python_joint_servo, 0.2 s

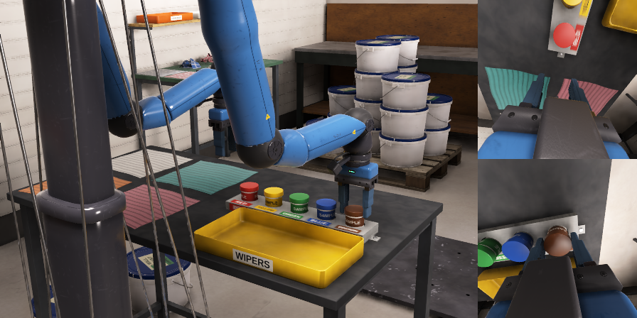R joints 12 8 87 0 -94 -12, 475 -301 914, 1 0 -100, 0 -100 0, 52. L joints -16 11 101 0 -111 -74, 475 102 1011, 0 0 -100, -100 0 0, 50. Torso joints 839. Base. Camera -801 -909 1485, 76 58 -30, 60 -80 -3
right.servo_j([0.214, 0.132, 1.518, -0.003, -1.645, -0.217])
right.gripper.move(0.052)
left.servo_j([-0.281, 0.184, 1.757, -0.001, -1.942, -1.290])
left.gripper.move(0.050)
torso.move(0.839)
base.move(0.000, 0.000, 0.000)

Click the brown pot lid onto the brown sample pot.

right.servo_j([0.215, 0.129, 1.522, 0.000, -1.651, -0.218])
right.gripper.move(0.042)
left.servo_j([-0.281, 0.186, 1.758, -0.001, -1.944, -1.290])
